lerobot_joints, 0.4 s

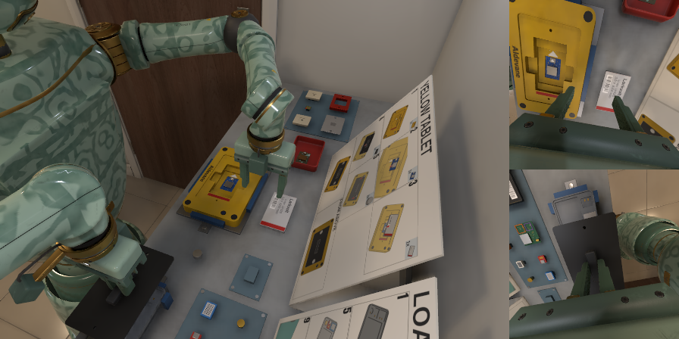R joints 128 48 -109 136 -106 95 -32, 369 -179 86, 0 0 -100, -100 5 0, 15. L joints 108 29 -95 97 130 -106 7, 516 113 62, -2 -1 -100, 100 -6 -2, 70. Torso joints 237. Camera 646 -330 565, -23 68 -70, 95 31 -1
{"right_j1.pos": 128.0, "right_j2.pos": 48.5, "right_j3.pos": -108.7, "right_j4.pos": 135.6, "right_j5.pos": -106.0, "right_j6.pos": 94.6, "right_j7.pos": -32.2, "right_grip.pos": 14, "left_j1.pos": 108.0, "left_j2.pos": 29.4, "left_j3.pos": -94.5, "left_j4.pos": 97.0, "left_j5.pos": 129.6, "left_j6.pos": -106.1, "left_j7.pos": 7.3, "left_grip.pos": 63, "t1.pos": 236.5}

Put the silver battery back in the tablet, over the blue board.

{"right_j1.pos": 128.0, "right_j2.pos": 48.5, "right_j3.pos": -108.7, "right_j4.pos": 135.6, "right_j5.pos": -106.0, "right_j6.pos": 94.6, "right_j7.pos": -32.2, "right_grip.pos": 6, "left_j1.pos": 104.2, "left_j2.pos": 23.9, "left_j3.pos": -93.5, "left_j4.pos": 84.4, "left_j5.pos": 126.4, "left_j6.pos": -105.7, "left_j7.pos": 0.4, "left_grip.pos": 63, "t1.pos": 236.5}
